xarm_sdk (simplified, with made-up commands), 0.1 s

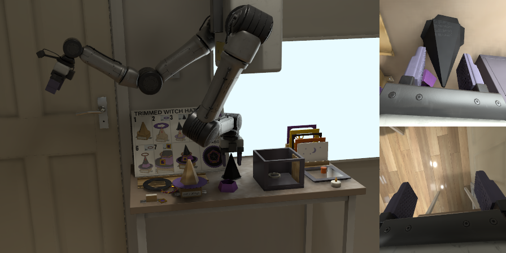R 725 -170 410, 50 0 -87, 0 -100 0, 94. L 31 -125 67, 0 0 -100, -100 6 0, 52. Base. Camera 399 1548 628, -11 -97 -23, -99 13 -3
right.set_servo_cartesian([725.3, -169.9, 410.4, -179.9, -30.0, -0.3])
right.set_gripper_position(850)
left.set_servo_cartesian([30.7, -125.1, 66.9, 180.0, -0.3, -93.6])
left.set_gripper_position(471)
base.move(0.0, 0.0, 0.0)

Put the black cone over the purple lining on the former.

left.set_servo_cartesian([30.6, -125.1, 67.1, 180.0, -0.3, -93.6])
left.set_gripper_position(445)
